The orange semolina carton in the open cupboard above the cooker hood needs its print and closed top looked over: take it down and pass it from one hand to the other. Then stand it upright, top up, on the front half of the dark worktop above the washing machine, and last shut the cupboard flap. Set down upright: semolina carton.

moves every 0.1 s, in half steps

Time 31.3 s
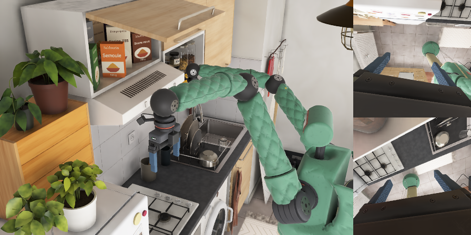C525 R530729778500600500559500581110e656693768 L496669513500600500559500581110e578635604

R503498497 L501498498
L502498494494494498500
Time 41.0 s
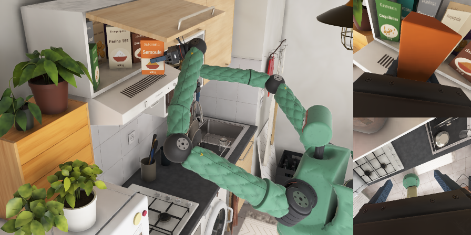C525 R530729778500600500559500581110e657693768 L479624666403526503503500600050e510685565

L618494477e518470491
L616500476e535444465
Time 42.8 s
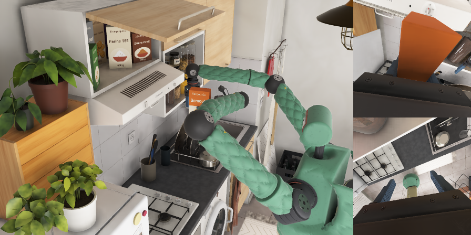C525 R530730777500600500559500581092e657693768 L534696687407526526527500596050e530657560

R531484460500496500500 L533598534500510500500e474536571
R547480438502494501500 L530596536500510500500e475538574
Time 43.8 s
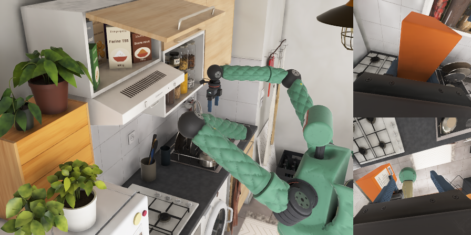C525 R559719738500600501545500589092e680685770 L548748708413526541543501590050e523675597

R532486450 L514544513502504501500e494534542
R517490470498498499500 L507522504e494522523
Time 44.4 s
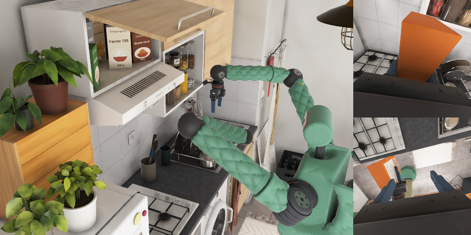C525 R562718733500600500544500590092e682684770 L549752709413525542544501590050e523679603

hold
R502494494
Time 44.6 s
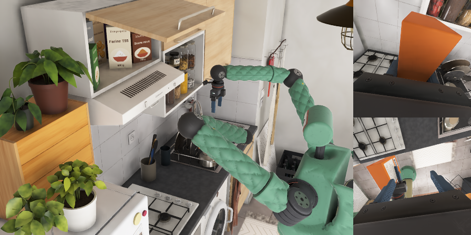C525 R563718733500600500544500590092e682684770 L549752709413525542544501590050e523679603

R503494492 L500494494
R503494492
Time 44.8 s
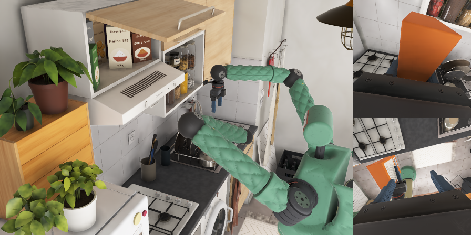C525 R563718733500600500544500590092e682684770 L549752709413525542544501590050e523679602

hold
R500496494
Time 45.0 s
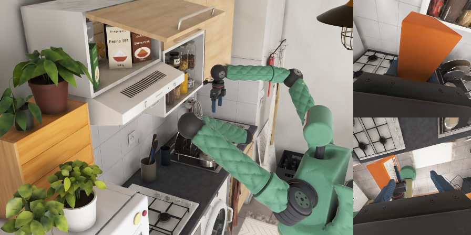C525 R563718733500600500544500590092e682684770 L549752709413525542544501590050e523679602

hold
R499498491
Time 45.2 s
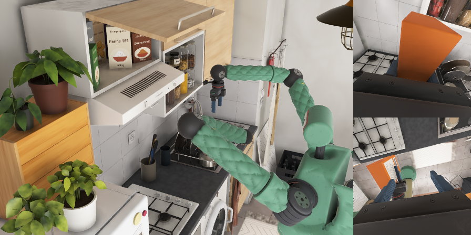C525 R563718733500600500544500590092e682684770 L549752709413525542544501590050e523679602

R493498478
R485498459
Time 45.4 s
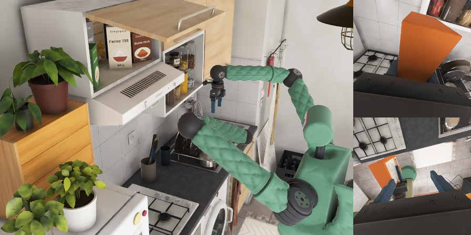C525 R562718732500600500544500590092e681684769 L549752709413525542544501590050e523679602

R473500436502500501500e449488483
R464504420e438484477
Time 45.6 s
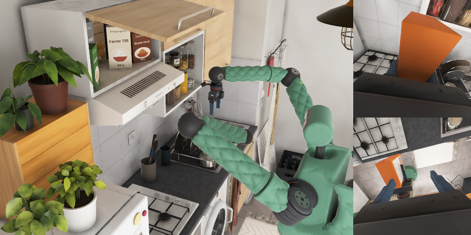C525 R560718726500600500544500590092e677682767 L549752709413525542544501590050e523679602

R460508412e434486475
R463520417499500502500e435496480
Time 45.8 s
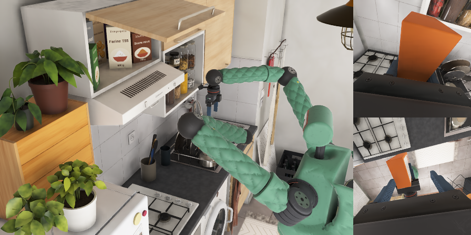C525 R554720715500600501544500590092e671679764 L548752709413525542544500590050e523679602

R473542438e448510493
R485566459e459524503
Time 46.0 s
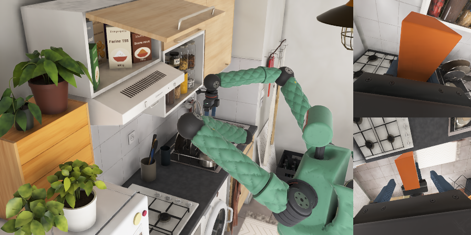C525 R551723710499600501544500590092e667679763 L548752709413525542544500590050e523679602

R496578482e470534513
R500576494e476538515
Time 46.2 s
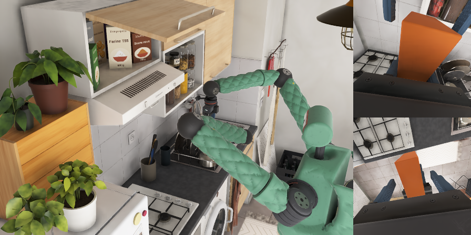C525 R551734708499600500544500590092e665682764 L549752709413525542544501590050e523679603

R501558498e480532514
R502540494e482524509
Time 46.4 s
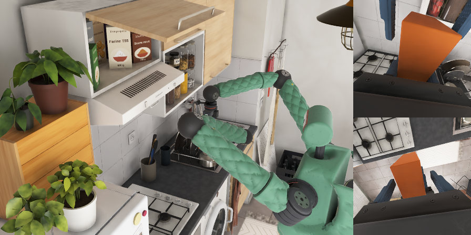C525 R551739709499600500544500590092e664684766 L549752710413525542544501590050e523679603

R501518492 L501494492
hold
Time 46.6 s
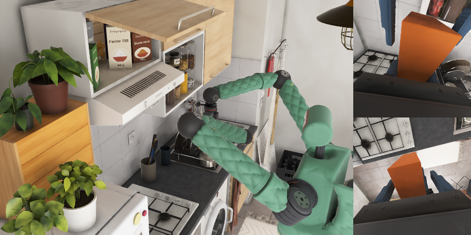C525 R551742708499600500544500590092e664685766 L549752709413525542544501590050e523679602

hold
R501496496500500500460
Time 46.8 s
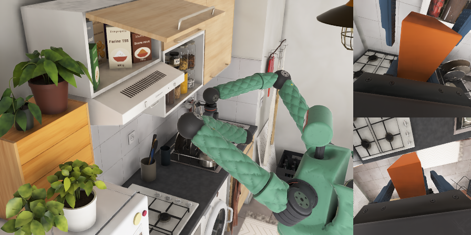C525 R551742708499600500544500590092e664685766 L549752709413525542544500590050e523679602

R501498498500500500460
R501498498500500500460
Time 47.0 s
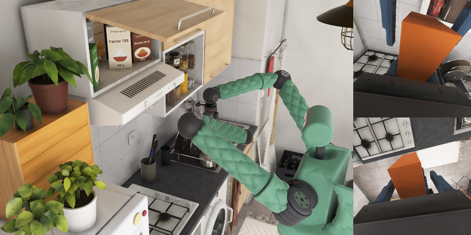C525 R551742708499600500544500590079e664685766 L549752709413525542544501590050e523679602

R501498498500500500460
R501496496500500500479
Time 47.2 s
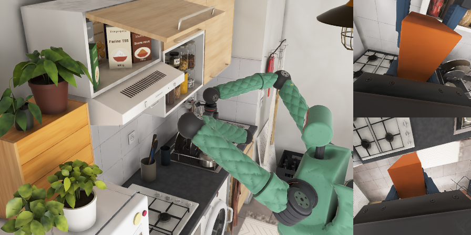C525 R551742709499600500544501590052e664685766 L549752709413525542544501590050e523679603

hold
hold
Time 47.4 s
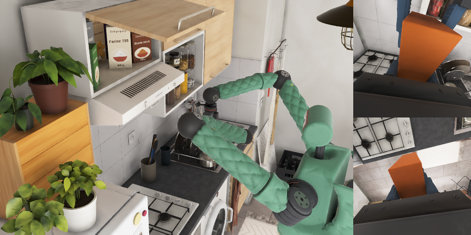C525 R551742708499600500544501590050e664685766 L549752709413525542544501590050e523679602

hold
hold
hold
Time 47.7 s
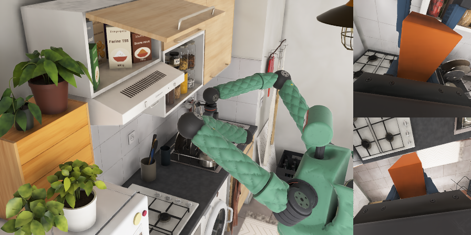C525 R551742708499600500544501590050e664685766 L549752709413525542544501590050e523679602

R501498496 L501498496500500500520
hold
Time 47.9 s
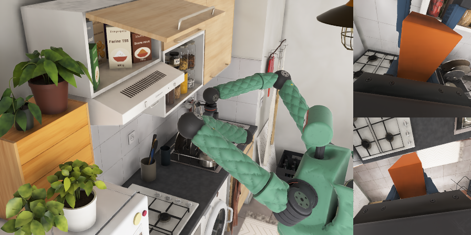C525 R551742708499600500544501590050e664685766 L549752709413525542544501590050e523679603

L499496496
hold
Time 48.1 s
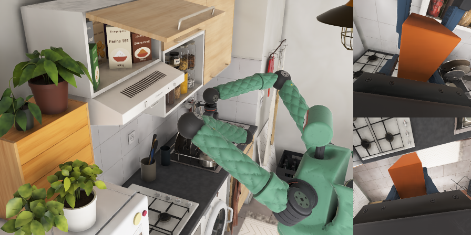C525 R551742709499600500544501590050e664685766 L549752709413525542544501590070e523679602

R498494495 L504496493
R487498502 L522494486
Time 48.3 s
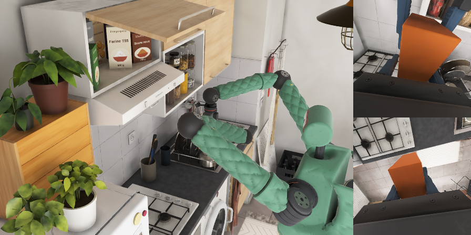C525 R550742708499600500544501590050e663685766 L549752709413525542544501590070e523679602

R473504510 L538486475e504498506
R455510521 L545472461e508484494
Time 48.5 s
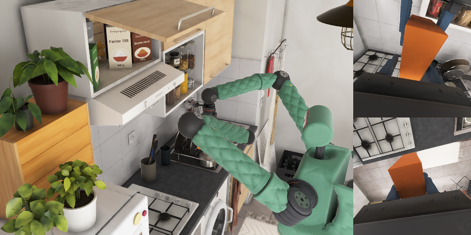C525 R548743710499600500544501590050e662686766 L552751707413525542544501590070e524678603

R442516527 L540454450501500498500e527448471
R438524532 L518434441e530428438
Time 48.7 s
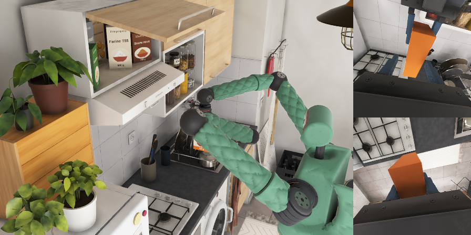C525 R542745713499600500544501590050e657688765 L557747702413526543544501590070e527672600

R446532534 L494420439499500497500e511444411
R457544540 L482410435e494466394
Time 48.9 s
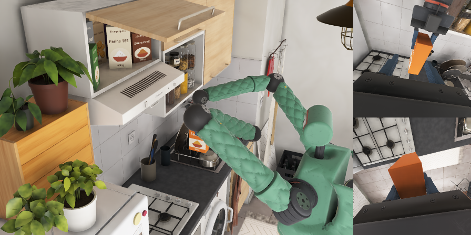C525 R537748716499600500544501590050e653690765 L557742698413526543544500590070e530664591

R469558548 L481408432499500497500e490478387
R484566552 L480410434e491484389
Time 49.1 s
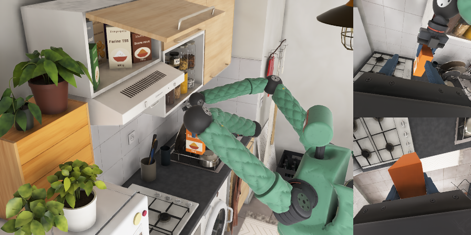C525 R533754721499600500544500590050e652694766 L555732691414527543545501590070e529661578

R496568554 L482408437499500497500e493490390
R503568552 L484406435e494494388
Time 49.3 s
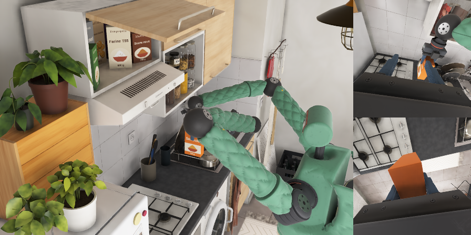C525 R531763728499600500544501590050e652698769 L552720683414528543545501589070e530658566

R504570550 L485406433499498497500e496502389
R503566547 L485408433e498506396
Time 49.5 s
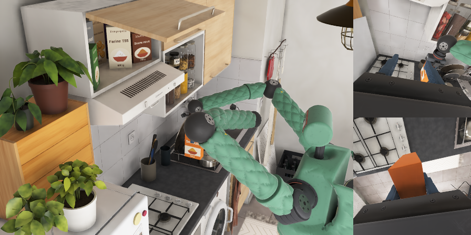C525 R531769733499600500544501590050e653702771 L550713678414529543545501589070e530657553

R502568549 L482408435501500498500e499512398
R500570551 L480406434501500498500
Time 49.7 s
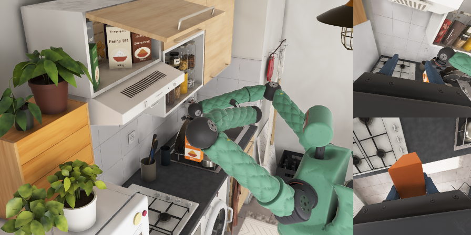C525 R532777738499600500544501590050e654707773 L549704671414530542544501590070e531658541

R500570551 L479408432499500497500e487532413
R502570551501500498500 L481408432499500497500e489534420
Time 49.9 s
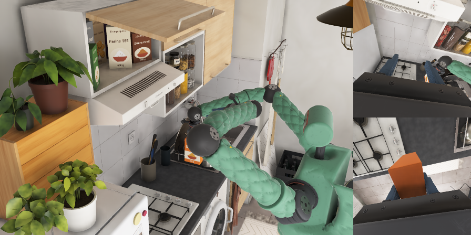C525 R531787745499600500544501590050e654711775 L546692663415531542545500590070e531660531

R502566549 L480410436e498528425
R502568549 L482408435501498498500e505522430
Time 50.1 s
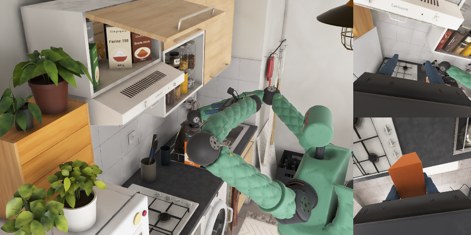C525 R531795751500600500544500590050e654715776 L543683656415532542545500590070e531662522

R502566551 L485406433499498497500e507520435
R503570552 L487404434e507520441
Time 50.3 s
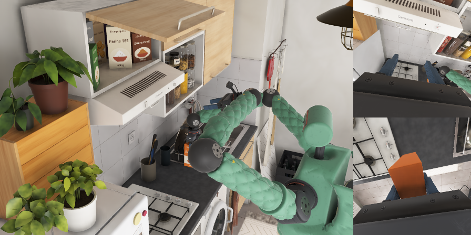C525 R531803756500600500544500590050e654719777 L541673649415533542544500590070e533664514

R503570554 L484406435498500499500e505522447
R502568551 L484408435499500497500e505522453
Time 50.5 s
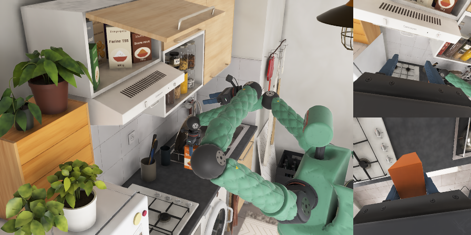C525 R531810762500600500544500590050e654724778 L539664643416534542544500590070e535666507

R503570552e478546501 L482406435e506518458
R502568551e478544501 L482408437e506516464
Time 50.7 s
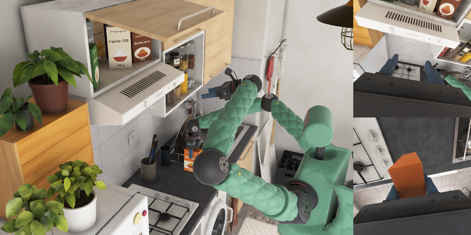C525 R531818767500600500544500590050e654728779 L537654636416535542544500590070e536668501

R503570552e477548499 L482406435501500498500e507512468
R502566545e475550498 L486410436499500497500e506510477
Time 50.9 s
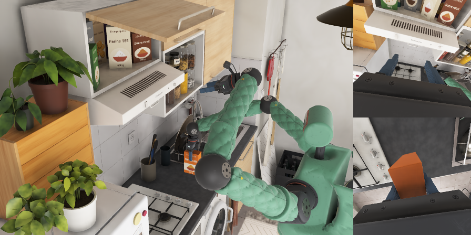C525 R531826773500600500544500590050e653732779 L535645629416536542545500590070e538669497

R503568539e473550497 L485406433e498512487
R502568530e472550495 L484406435e496510494
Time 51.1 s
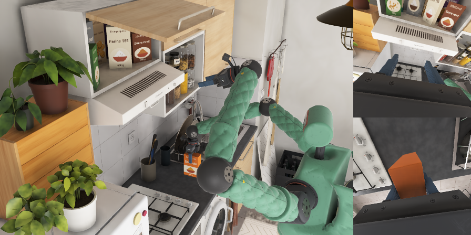C525 R531832776500600500544500590050e652736780 L533637624417536542545500589070e539670494

R503566522e472548495 L483408437499498497500e499504496
R502564511 L484406435e506498496
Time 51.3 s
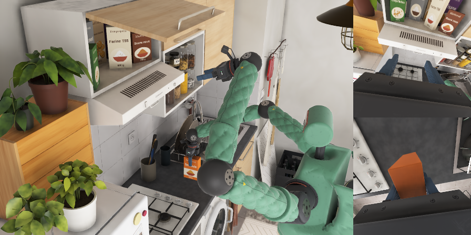C525 R531842780500600500544500590050e651740779 L530625616417537541544500590070e539670493

R504556501 L486408436e508494496
R504548499 L487406434500500500500e509492499
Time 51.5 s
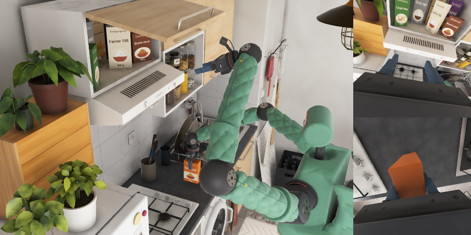C525 R531847780500600500544500590050e649744779 L529618611417538541544500590070e541670491

R503534499 L486408436e509488503
R503526499 L484408435499500497500e510484508
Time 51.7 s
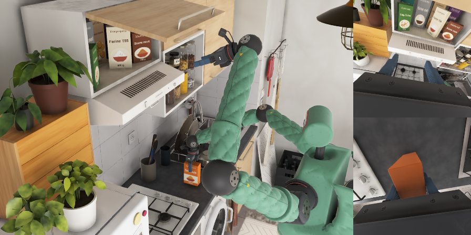C525 R531853780500600500544500590050e648746779 L526607602417539541545500590070e543668490

R503516499 L486408436e511480510
R504512501 L486406436e512478515
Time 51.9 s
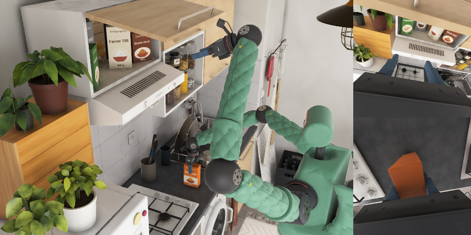C525 R531855780500600500544500590050e648748779 L524600597418540541545500589070e545666490

R504510501 L487408439500498500500e515474518
L485406438e516470520
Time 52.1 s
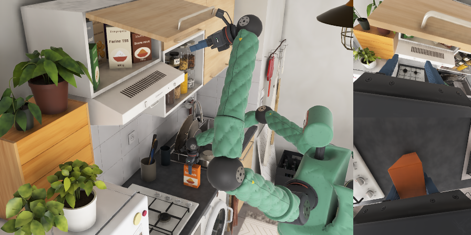C525 R531857780500600500544500590050e648748779 L522590590418540541545500589070e547663491

R504504499 L485408438498500499500e518468523
L486412442498500499500e518466527
